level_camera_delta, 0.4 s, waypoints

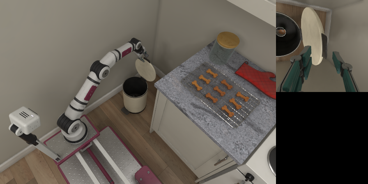R 71 1205 1104, 31 90 31, 63 -43 64, 46. Camera 1872, 1 85 53, 100 -2 0

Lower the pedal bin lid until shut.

R507500505501500499500
